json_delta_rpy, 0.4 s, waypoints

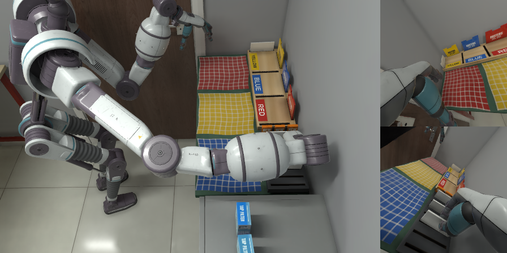R 712 -704 104, 0 0 -100, 44 90 0, 0, tips 21 47 152, 30 67 154, 6 67 154. L 654 -28 202, 0 0 -100, -100 0 0, 119, tips 21 14 152, 30 -130 154, 6 -130 154. Base. Camera 192 -1179 1125, 20 59 -78, 91 -41 -8

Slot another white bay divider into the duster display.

{"right": {"position": {"x": 0.6, "y": 8.0, "z": 48.5}, "rotation": {"roll": -0.4, "pitch": -0.6, "yaw": 0.0}, "thumb": {"thumb_x": 1.2, "thumb_y": 13.8, "thumb_z": -4.5}, "index": {"index_x": -0.3, "index_y": -8.7, "index_z": -3.5}, "middle": {"middle_x": 0.4, "middle_y": -5.2, "middle_z": -2.3}}, "left": {"position": {"x": -0.1, "y": 0.1, "z": 0.2}}}
